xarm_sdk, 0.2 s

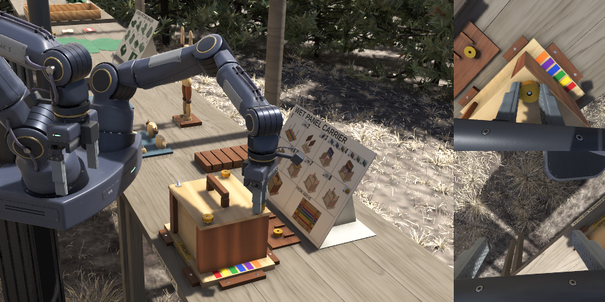R 269 -372 1141, 0 0 -100, 0 100 0, 110. L 571 -54 954, 0 0 -100, -15 -99 0, 24. Base. Camera 800 -1221 1629, -24 88 -41, 96 27 2
right.set_servo_cartesian([269.0, -372.5, 1140.8, 180.0, -0.1, 180.0])
right.set_gripper_position(850)
left.set_servo_cartesian([571.4, -53.8, 953.5, 179.8, 0.1, -8.7])
left.set_gripper_position(186)
base.move(0.0, 0.0, 0.0)

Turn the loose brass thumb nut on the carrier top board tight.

right.set_servo_cartesian([269.2, -372.2, 1140.9, 180.0, -0.1, 180.0])
left.set_servo_cartesian([571.9, -52.9, 952.7, 179.9, 0.1, -7.2])
left.set_gripper_position(263)
base.move(0.1, 0.1, 0.0)
